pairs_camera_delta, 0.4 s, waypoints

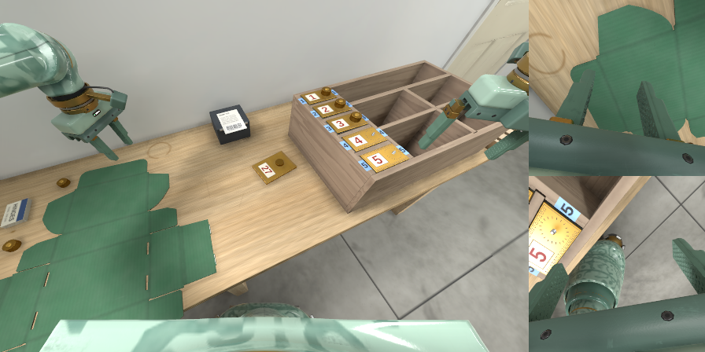R 373 -56 361, -1 58 81, 98 18 -11, 110. L -366 -72 476, 1 58 81, -23 79 -56, 45. Base. Head 0 54. Camera 499, 0 -58 -81

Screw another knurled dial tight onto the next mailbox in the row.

R: position x=+0 y=+0 z=+0 | L: position x=-96 y=+13 z=+16 rotation rx=+0.0 ry=-18.2 rz=-25.2 | base forward=+0 left=+0 turn_left=+0.0
